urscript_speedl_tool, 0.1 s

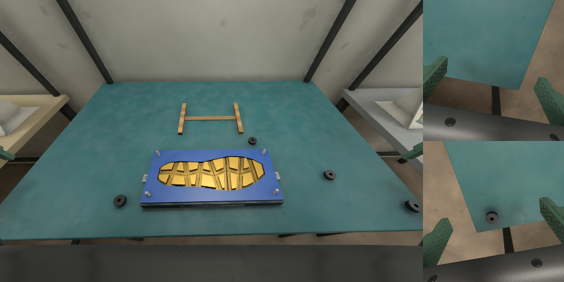R 445 261 109, 2 100 -1, -2 1 100, 110. L -455 265 108, 0 100 -1, 2 -1 -100, 110. Base. Head 0 52. Camera 389, 0 78 62, 100 0 0

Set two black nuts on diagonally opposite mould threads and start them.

speedl(in_tool([0.000, 0.000, 0.000, 0.00, 0.00, 0.00]), a=5) # right
rq_move(0) # right
speedl(in_tool([0.000, 0.000, 0.000, 0.00, 0.00, 0.00]), a=5) # left
rq_move(1) # left
set_base([-0.054, -0.122, 0.02])
set_head([0.00, 0.00])
